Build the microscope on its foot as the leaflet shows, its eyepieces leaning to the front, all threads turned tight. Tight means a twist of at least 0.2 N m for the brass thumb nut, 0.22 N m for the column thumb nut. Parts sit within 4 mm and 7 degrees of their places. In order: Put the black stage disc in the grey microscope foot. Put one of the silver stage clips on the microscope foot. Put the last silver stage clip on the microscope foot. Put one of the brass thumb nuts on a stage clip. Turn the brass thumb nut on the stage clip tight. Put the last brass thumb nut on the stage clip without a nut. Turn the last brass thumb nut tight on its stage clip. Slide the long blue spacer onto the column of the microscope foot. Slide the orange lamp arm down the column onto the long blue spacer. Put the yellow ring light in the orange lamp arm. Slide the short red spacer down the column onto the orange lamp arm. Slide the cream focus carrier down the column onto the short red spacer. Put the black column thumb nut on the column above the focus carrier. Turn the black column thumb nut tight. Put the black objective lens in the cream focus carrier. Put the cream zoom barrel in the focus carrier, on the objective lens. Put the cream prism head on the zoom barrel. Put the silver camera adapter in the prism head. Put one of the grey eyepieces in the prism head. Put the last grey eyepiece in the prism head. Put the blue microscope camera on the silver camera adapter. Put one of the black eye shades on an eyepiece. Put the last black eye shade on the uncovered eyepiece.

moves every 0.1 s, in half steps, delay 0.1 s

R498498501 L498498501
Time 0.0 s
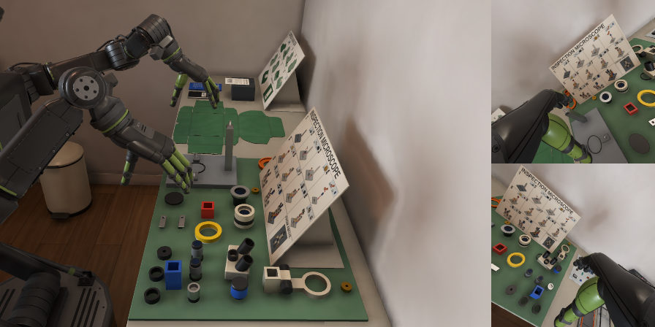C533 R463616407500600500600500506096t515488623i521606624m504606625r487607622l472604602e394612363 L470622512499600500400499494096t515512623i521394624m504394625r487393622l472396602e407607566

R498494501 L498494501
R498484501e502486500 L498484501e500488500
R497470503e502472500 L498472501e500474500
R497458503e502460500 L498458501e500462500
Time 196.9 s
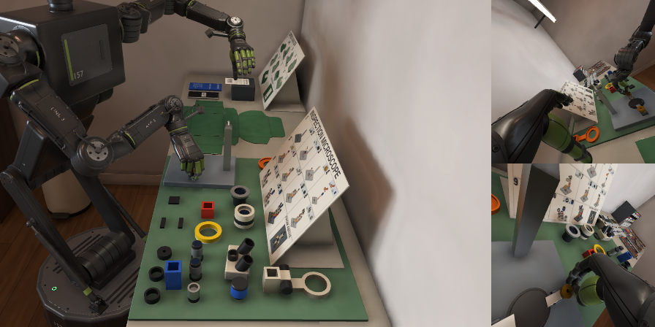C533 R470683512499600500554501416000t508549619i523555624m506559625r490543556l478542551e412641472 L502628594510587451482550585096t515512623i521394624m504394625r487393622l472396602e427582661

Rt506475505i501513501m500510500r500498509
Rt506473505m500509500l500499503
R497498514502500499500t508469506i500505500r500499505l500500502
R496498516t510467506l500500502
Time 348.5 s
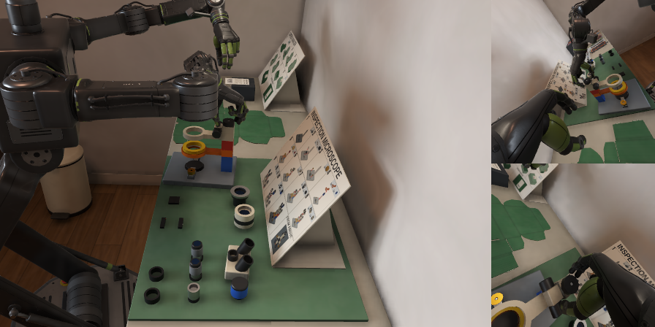C533 R495643531501600500588499547052t515513624i524580625m506580625r490541563l478539557e478586442 L487619592507598483462518591051t515486624i524420625m506420625r490459566l479461559e409588603

R500458492500498500500t501497500i500504500m500504500r500500502
R505464468500488500500t500489500i500511500m500511500r500500502l501500502
R514488440500476500500
R524514413501466502500r500499501e503510398
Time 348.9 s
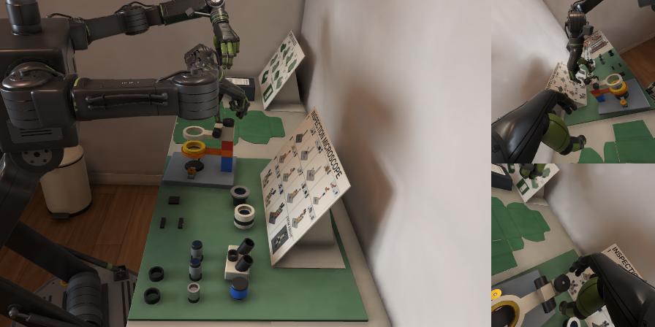C533 R497638523501600500582499557072t515504624i524590625m506590625r490541565l479539559e479584433 L487619593507598483462518591051t515486624i524420625m506420625r490459566l479461559e409588603

R528530398500458502500r500499501l500500501e495512382
R529542394500456502500
R525554399500458502500
R519570416500466502500
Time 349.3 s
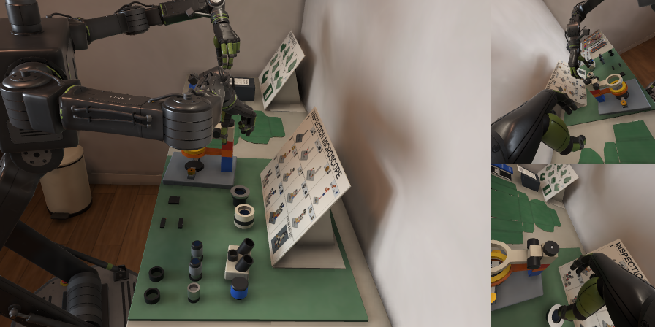C533 R503648501500600500561500580074t515502624i524591625m506591625r490540566l478539560e476588409 L487619592507598483463518591051t515486624i524420625m506420625r490459566l479461559e409588603

R515588434500474502500
R511596451500480500500e486540470
R508592465500486500500e491536486
R503574478500492500500e496532499
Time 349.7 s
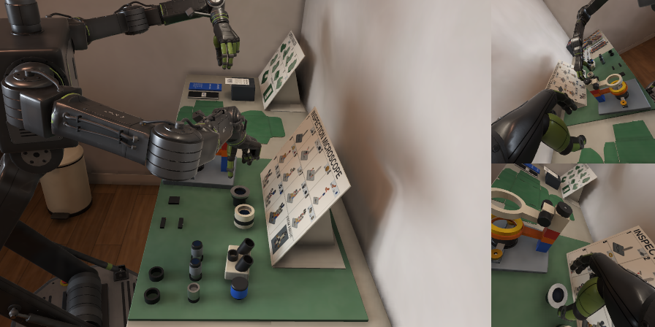C533 R506666492500600500550500587074t515502624i524591625m506591625r490540566l478539560e472597401 L487619592507598483462518591051t515486624i524420625m506420625r490459566l479461559e409588603

R499554487500496500500e499526506
R499528496
hold
hold
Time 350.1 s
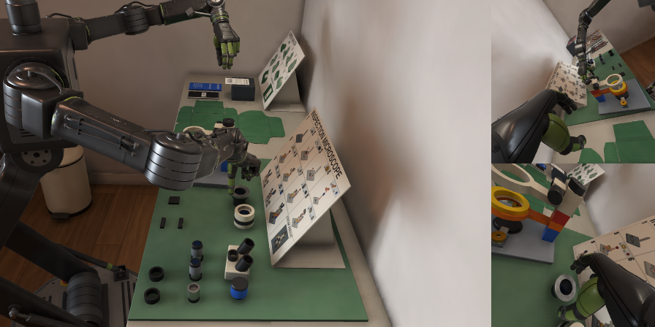C533 R506674491500600500548501587074t515502624i524591625m506591625r490540566l478539560e472600401 L487619592507598483463518591051t515486624i524420625m506420625r490459566l479461559e409588603

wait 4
R498496500
hold
R498498500
hold
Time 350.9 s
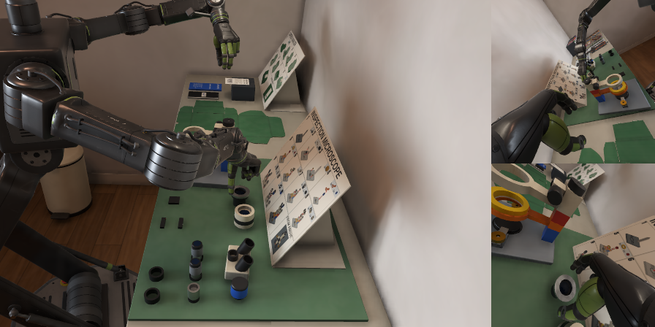C533 R506673491500600500549501587074t515502624i524591625m506591625r490540566l478539560e472600401 L487619592507598483462518591051t515486624i524420625m506420625r490459566l479461559e409588603

hold
R500512500
R504528501502498499500
R502532500
R500528500
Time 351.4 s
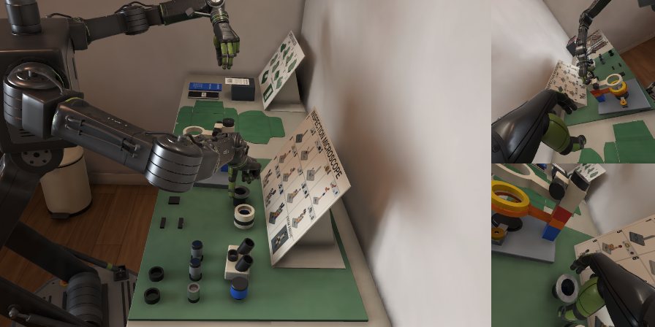C533 R507678491500600500548500588074t515502624i524591625m506591625r490540566l478539560e472603402 L487619592507598483462518591051t515486624i524420625m506420625r490459566l479461559e409588603

R498518500
hold
hold
Rt500504500i500496500m500496500
Rt500512500i500488500m500488500
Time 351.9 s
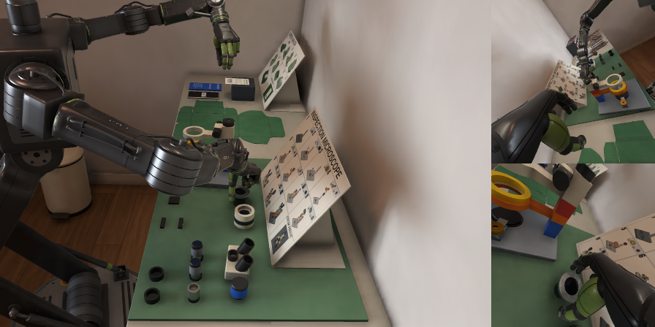C533 R507681491500600500548499588073t515502624i524590625m506590625r490540566l478539560e472604403 L487619592507598483463518591051t515486624i524420625m506420625r490459566l479461559e409588603

Ri500488500m500488500
Rt500511500i500489500m500489500
Rt500503500m500501500
Ri499499500m500499500
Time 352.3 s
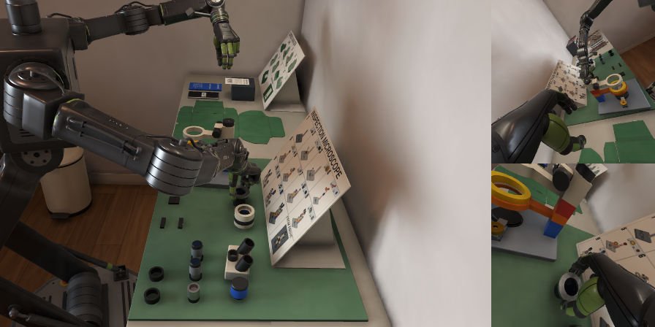C533 R507681491500600501548499588052t515512625i524578626m506580625r490540566l478539560e472604403 L487619592507598483462518591051t515486624i524420625m506420625r490459566l479461559e409588603

Rt501510499i499496499m500495499r500500498l501500498
Rt502519497i499492499m500490498r500500497
Rt502521497i499490499m500490498l501500497
Rt501522496i499488498m500488497r500500497l501500497
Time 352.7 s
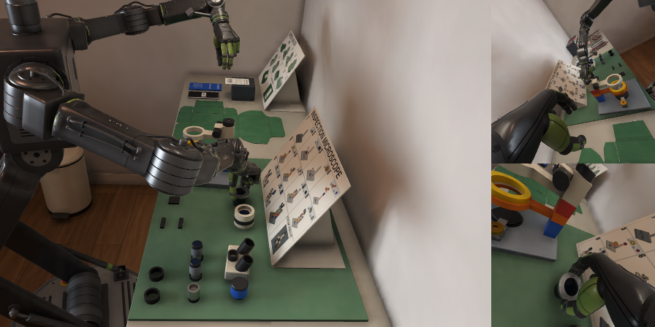C533 R507681491500600500548499588050t515514624i524578625m506580625r490540564l479539558e472604403 L487619592507598483462518591051t515486624i524420625m506420625r490459566l479461559e409588603

Ri499487498m500487497r500500497
Rr500500497l500500498
Rt501522496r500500497l500500498
hold
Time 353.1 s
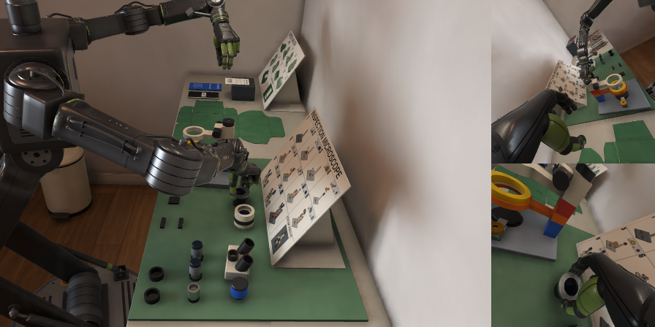C533 R507681491500600500548499588050t515514624i524577625m506579625r490540560l479539555e472604403 L487619592507598483462518591051t515486624i524420625m506420625r490459566l479461559e409588603

R498478500m500489498r500501497l500501498
R496454499
R487434501
R474426506500502500500r500501498l500501498
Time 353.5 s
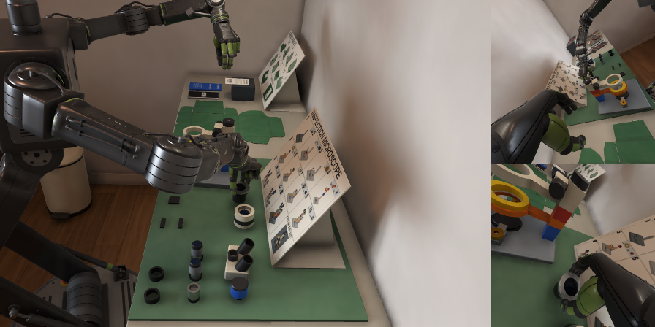C533 R505671492500600501548499588050t515514624i524577625m507579625r490541558l479540553e472601401 L487619592507598483463518591051t515486624i524420625m506420625r490459566l479461559e409588603

R454420514e503462495
R433414521500502500500
R422410525m499488497r499502499l500501499
R419410529500502500500
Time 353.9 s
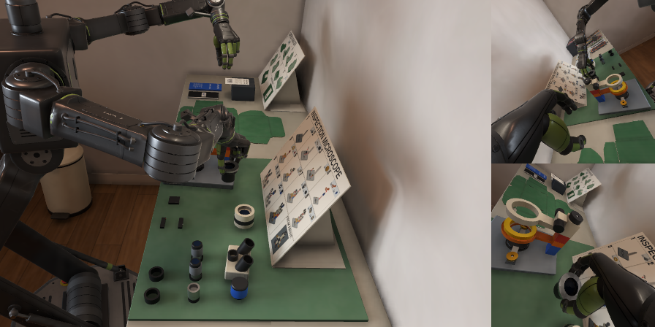C533 R491653497501600501549499587050t515514624i524577625m506579625r490542556l478542551e472593399 L487619592507598483462518591051t515486624i524420625m506420625r490459566l479461559e409588603

R421418541498504500500
R421428558498504501500e522464563 Le505500497
R427444577500506502500e526470592
R433460593500506502500e524476608
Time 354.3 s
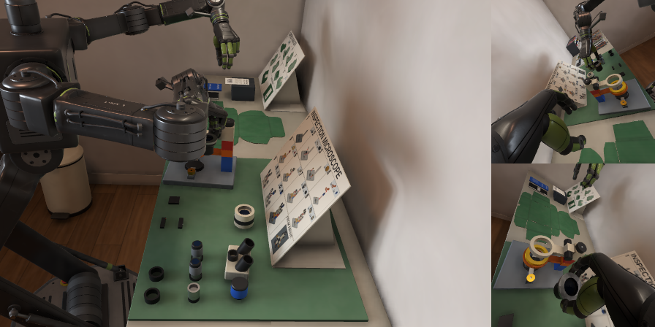C533 R475639511500600500553500585050t515514624i524577625m506579625r490543556l478542550e477586411 L487619592507598483462518591051t515486624i524420625m506420625r490459566l479461559e409588603

R438470600500506500500e517482623
R440474601500508500500e505484627
R466480586500508500500
R495492567
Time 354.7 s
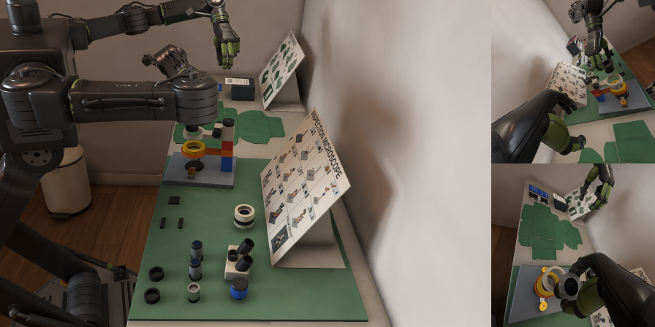C533 R466636529500600499557501582050t515514624i524577625m506579625r490543556l478542550e478583437 L487619593507598483462518591051t515486624i524420625m506420625r490459566l479461559e409589603

R512508538500502500500
R512530511
R507528497
hold
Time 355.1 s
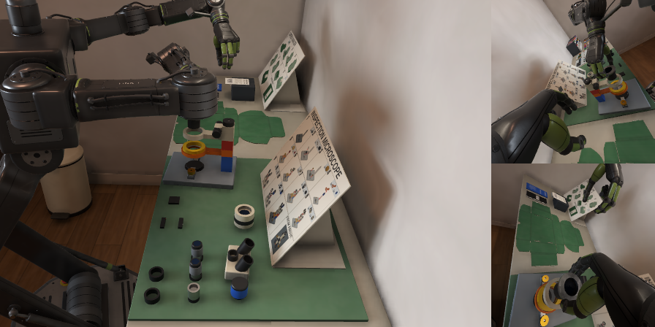C533 R468640535499600498558502582050t515514624i524577625m506579625r490543556l478542550e478586442 L488619592507598483463518591051t515486624i524420625m506420625r490459566l479461559e409589603

hold
hold
hold
R497502495502500499500
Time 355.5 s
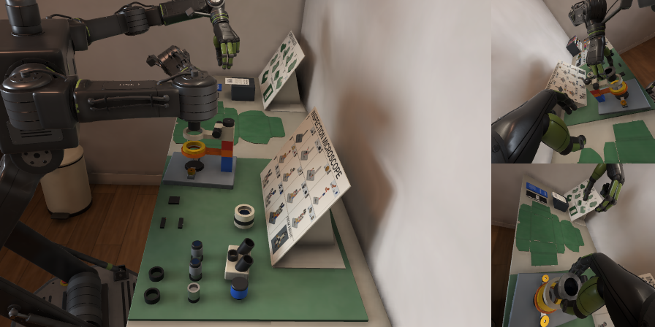C533 R468640535499600498557502582050t515514624i524577625m506579625r490543556l478542550e478586442 L487619592507598483462518591051t515486624i524420625m506420625r490459566l479461559e409589603

R497504493
R497508493500498498500
R497508495
R497508497
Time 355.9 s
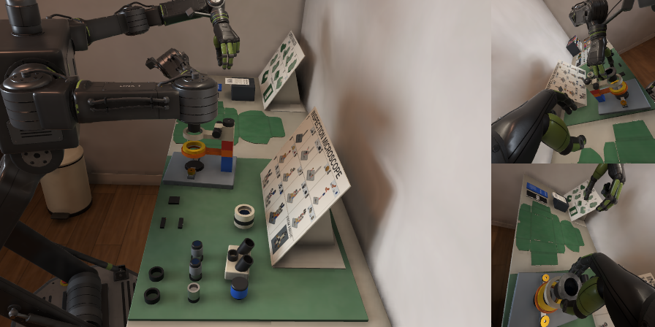C533 R468642534501600499557500582050t515514624i524577625m506579625r490543556l478542550e478587441 L487619592507598483462518591051t515486624i524420625m506420625r490459566l479461559e409589603

R499506498
R499508498
R499508498
R499508498
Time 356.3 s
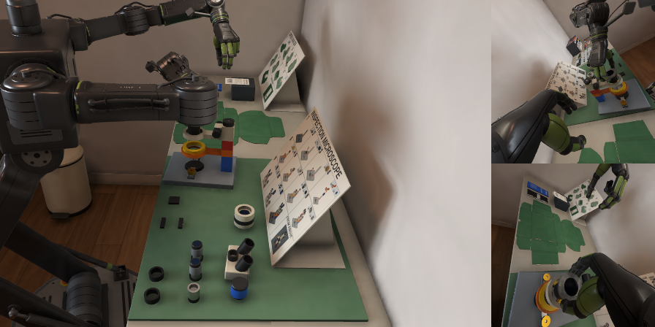C533 R468644534501600499557500582050t515514624i524577625m506579625r490543556l478542550e478589441 L487619592507598483462518591051t515486624i524420625m506420625r490459566l479461559e409589603

R499508498
R499508498
R499508498
R499508498
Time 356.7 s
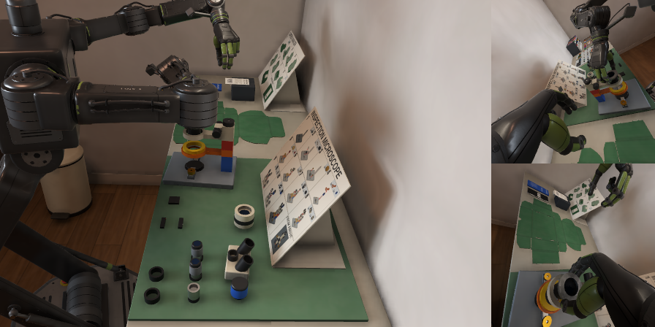C533 R468647534501600499557500582050t515514624i524577625m506579625r490543556l478542550e478590441 L487619592507598483463518591051t515486624i524420625m506420625r490459566l479461559e409589603

R499508498
R499508498
R499508498
R499508498
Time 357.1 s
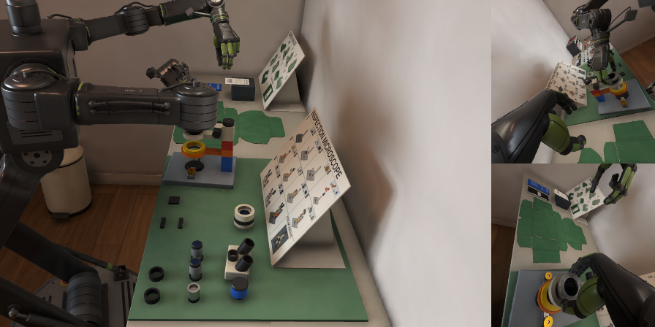C533 R468650534501600499557500582050t515514624i524577625m506579625r490543556l478542550e478592441 L487619592507598483462518591051t515486624i524420625m506420625r490459566l479461559e409589603

R499508498
R499508498e499500504
R499508498
R499508498
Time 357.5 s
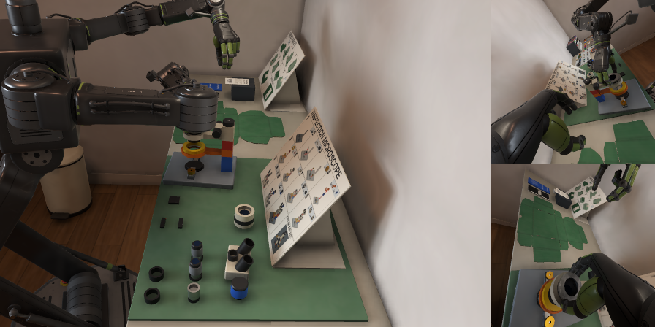C533 R468652534501600499557500582050t514514624i524577625m506579625r490543556l478542550e478592442 L487619592507598483463518591051t515486624i524420625m506420625r490459566l479461559e409588603

R498510500
R499496498
R497496497
hold
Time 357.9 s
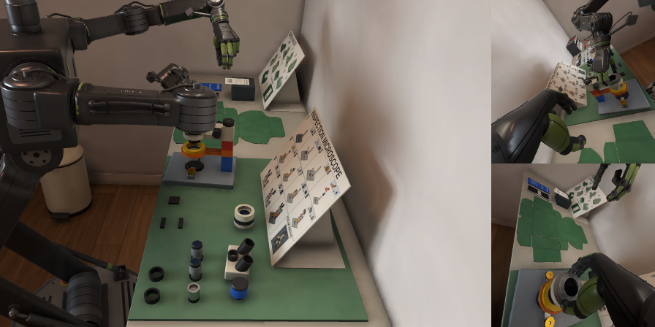C533 R468652534501600499557500582050t514513624i524577625m506578625r490543556l478542550e478593442 L487619592507598483462518591051t515486624i524420625m506420625r490459566l479461559e409588603

R499498498
hold
hold
R497498495500498500500
R497498493500496500500
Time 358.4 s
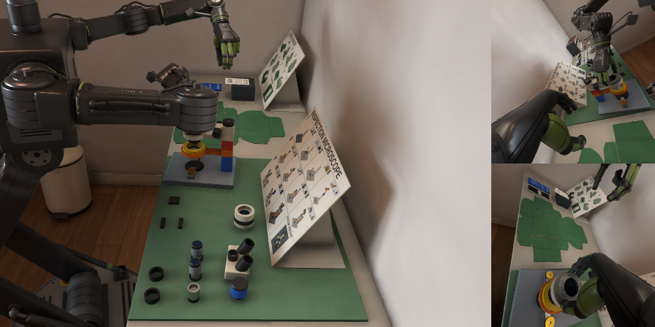C533 R468652534501600499557500582050t514513624i524577625m506578625r490543556l478542550e478593441 L487619592507598483463518591051t515486624i524420625m506420625r490459566l479461559e409588603

R498498491500494500500
R498498491500494500500
hold
hold
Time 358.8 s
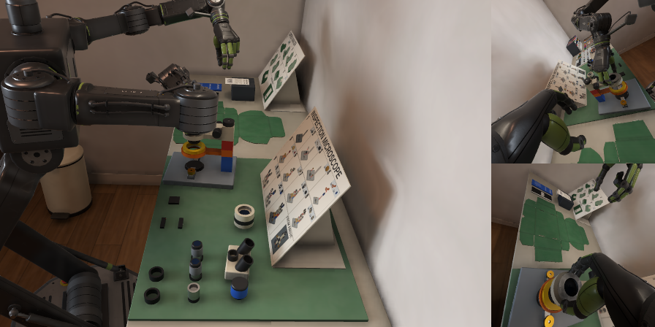C533 R468652533501600499553500585050t514513624i524577625m506579625r490543556l478542550e478593440 L487619592507598483462518591051t515486624i524420625m506420625r490459566l479461559e409588603

hold
Rt500512499i500495500m500495499
Rt500499500i500499500m500499500
Rt500498500i500502500m500502500
Rt500496500i500504500m500504500
Rt500492500i500509500m500508500r500499502l500499501
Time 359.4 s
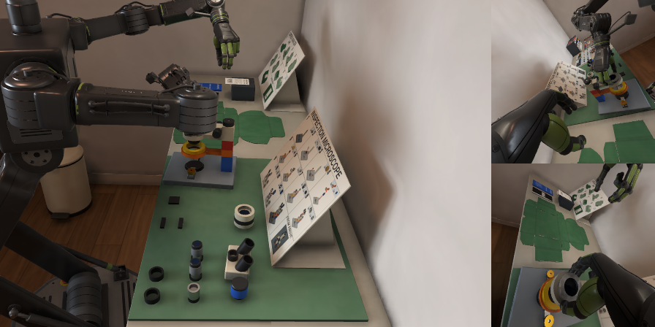C533 R468652533501600499553500585055t514511624i524580625m506581625r490543556l478542550e478593440 L487619592507598483462518591051t515486624i524420625m506420625r490459566l479461559e409588603

Rt500494500i500510500m500508500r501497503l501498505
Ri500506500m500508500r500498506l500499504
Rt501500500i500501500m500502500r500499504l501498506
R497484497m500499500r500500503
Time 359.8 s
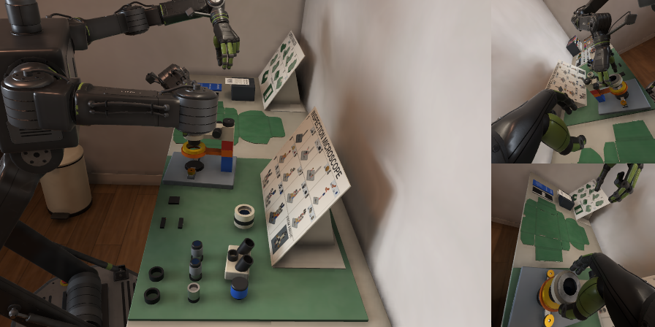C533 R468652533501600499553500585068t515506624i524588626m506590625r490540561l478539556e478593440 L487619592507598483462518591051t515486624i524420625m506420625r490459566l479461559e409588603

R494460499r500500502l501499504
R485452484t500498500i500502500m500501500r500500502
R473468459500498500500r500500502
R482486426502496500500r500500502e505488435
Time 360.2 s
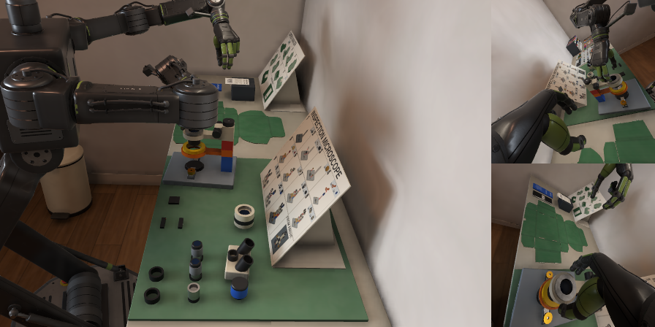C533 R464644530501600499553500585070t515505624i524589626m506589625r490540563l479539559e479589437 L487619593507598483463518591051t515486624i524420625m506420625r490459566l479461559e409588603

R509498397502494500500r500500502e502492394
R534506381500494500500r500500502e492498369
R547512379500494502500e478502364
R555522388500494502500e466508371
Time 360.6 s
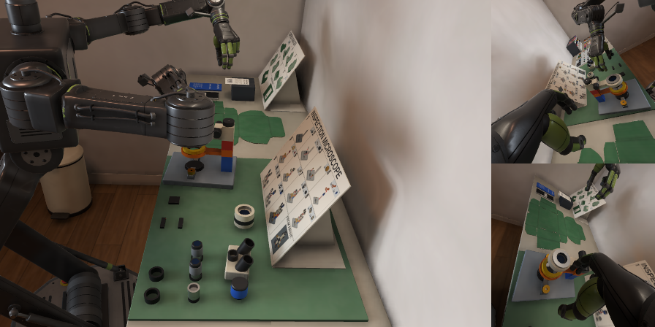C533 R470646506501600500549499587071t515504624i524589626m506590625r490540566l479539559e476588411 L488619592507598483463518591051t515486624i524420625m506420625r490459566l479461559e409588603

R568532401e462508391
R578542411
R585548419500498502500
R588550424
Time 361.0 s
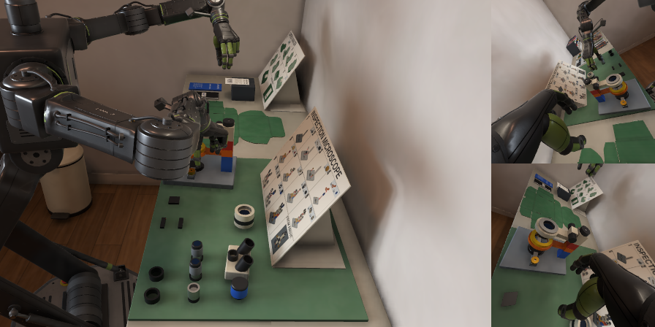C533 R486654487500600500547500588071t515504624i524589626m506590625r490540566l479539559e468590390 L487619592507598483462518591051t515486624i524420625m506420625r490459566l479461559e409588603

R588550424
R583550425
R577552432
R559550448e498512500
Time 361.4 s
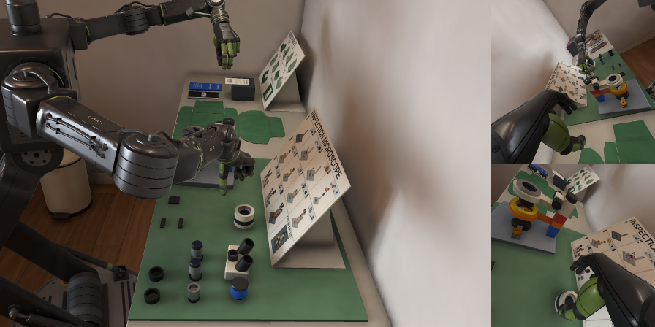C533 R506667470499600501548500588071t515504624i524589626m506590625r490540566l479539559e464593384 L487619592507598483462518591051t515486624i524420625m506420625r490459566l479461559e409588603

R534544469e504508507
R513532487e506510510
R503514497
hold
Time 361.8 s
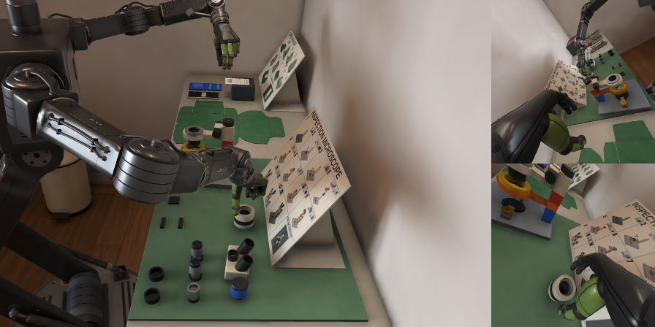C533 R510673467500600501548500588071t515504624i524589626m506590625r490540566l479539559e464595385 L487619592507598483463518591051t515486624i524420625m506420625r490459566l479461559e409588603

hold
hold
hold
R500518502
R501536502
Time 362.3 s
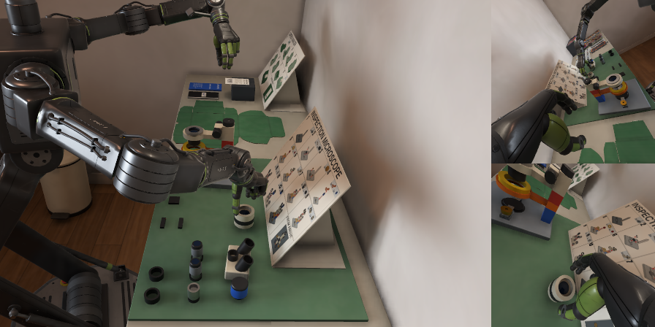C533 R510674467500600500548500588071t515504624i524589626m506590625r490540566l479539559e464596385 L487619592507598483462518591051t515486624i524420625m506420625r490459566l479461559e409588603

R501540502
R500532500500500498500
R498520500
hold
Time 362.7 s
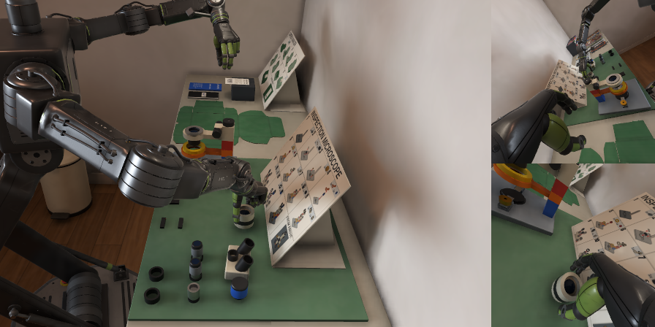C533 R510682467500600500547499588071t515504624i524589626m506590625r490540566l479539559e465599387 L487619592507598483463518591051t515486624i524420625m506420625r490459566l479461559e409588603

hold
Rt500506500i500495500m500494500
Rt500512500i500489500m500488500
Rt500512500i500489500m500488500
Rt500506500m500493500
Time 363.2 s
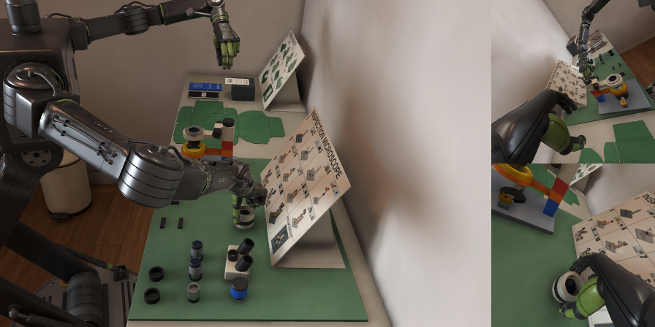C533 R510682467501600500547499588056t515511624i524582626m506582625r490540566l479539559e465599387 L487619592507598483462518591051t515486624i524420625m506420625r490459566l479461559e409588603

Rt500506499i499498499r500500499
Rt501517498i499494499m500493498r500500497l500500498
Rt502528494i498489498m500488496l501500497
Ri499488499r500500497
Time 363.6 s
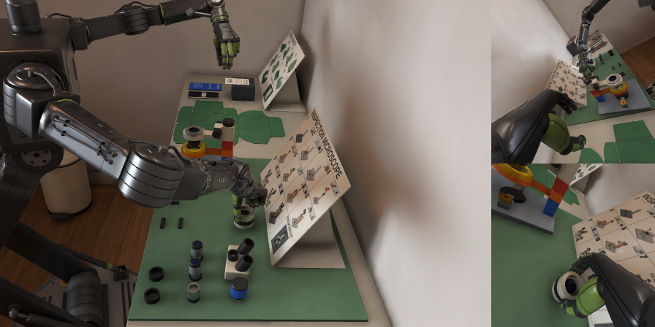C533 R510682467501600500547499588050t515515624i524579625m506580625r490540564l479539558e465599387 L487619592507598483462518591051t515486624i524420625m506420625r490459566l479461559e409588603

Rt501529493i499485498m500484496r500500497l501501497
Ri499484498r500500497
Rr500500497l500500498
Rr500500497l500500498
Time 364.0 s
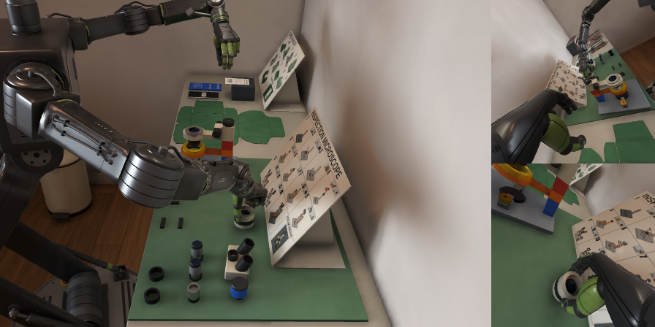C533 R511682467501600500547499588048t514516624i525578625m506580625r490540560l479540555e465599387 L487619592507598483462518591051t515486624i524420625m506420625r490459566l479461559e409588603

hold
R496492499t503529493r500501498l500501498
R496472499
R498448501
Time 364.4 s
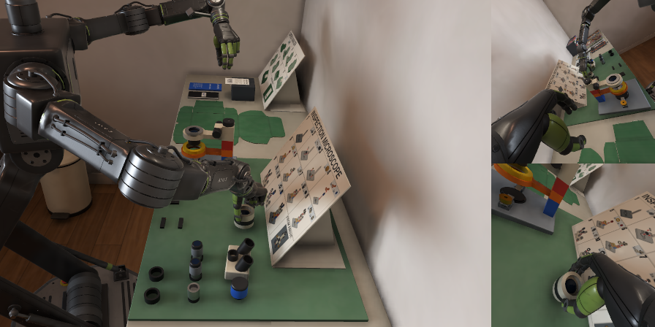C533 R510680467500600500547500588048t514516624i525578625m506579625r490541558l479540552e465598387 L488619592507598483462518591051t515486624i524420625m506420625r490459566l479461559e409588603

R491432514t504529493r499501499l500501499
R480424526
R469414546e510466511
R459410562r500501499e517462523
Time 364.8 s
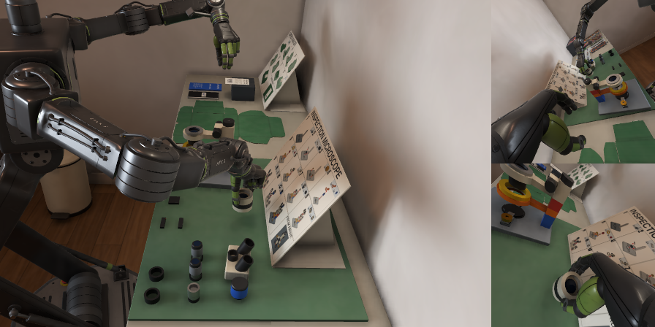C533 R507664473501600500547499588048t515515624i525578625m506579625r490542557l478541551e465592386 L487619592507598483462518591051t515486624i524420625m506420625r490459566l479461559e409588603

R452408573e522462530
R450408573e523464540
R450406573500502500500e523460542
R448410572e524462549
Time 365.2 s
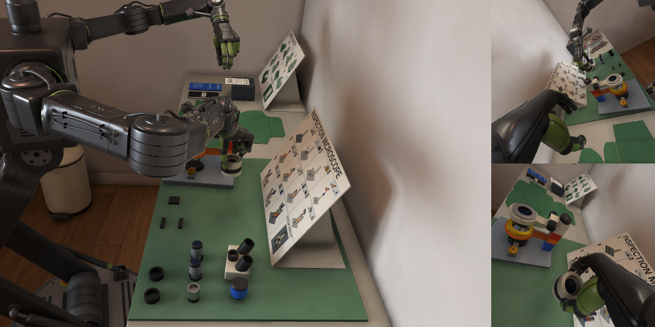C533 R497645489501600500548499588048t515515624i525578625m506579625r490542556l478541551e469584393 L488619592507598483463518591051t515486624i524420625m506420625r490459566l479461559e409588603

R445418576e525462561
R441428585500502500500e526458574
R435454594500504500500e527468597
R432476599500506500500e524478608
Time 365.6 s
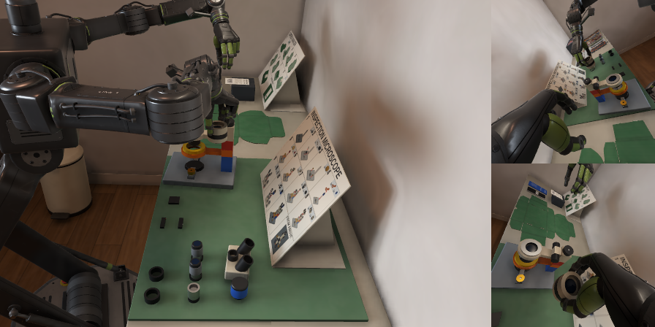C533 R484631507500600500549500587048t515515624i525578625m506579625r490542556l478541551e475576409 L487619592507598483463518591051t515486624i524420625m506420625r490459566l479461559e409588603

R431490601500506500500e518486615
R432498597500506500500e510492617
R439512584500506500500e502500605
R452526567
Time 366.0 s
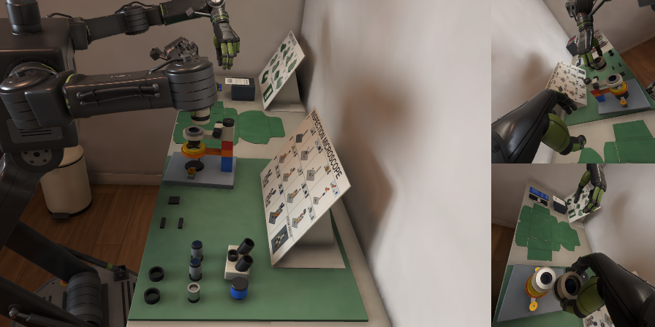C533 R471632528500600499553501585048t516515624i525578625m506579625r490542556l478541551e478574434 L487619593507598483462518591051t515486624i524420625m506420625r490459566l479461559e409588603

R473536535502502500500
R490538508
R499524496
hold
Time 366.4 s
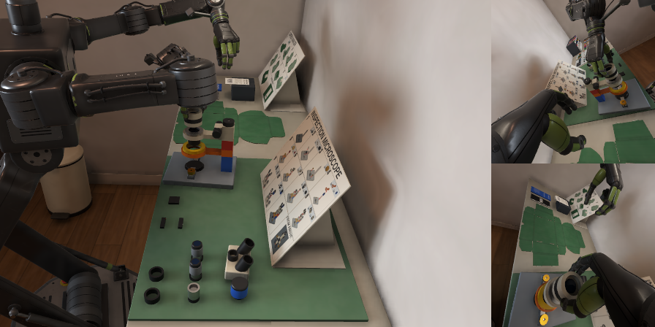C533 R467639533500600500554500584048t516515624i525578625m506579625r490542556l478541551e478579440 L488619592507598483462518591051t515486624i524420625m506420625r490459566l479461559e409588603

hold
R499496498
R499498498
R501502496
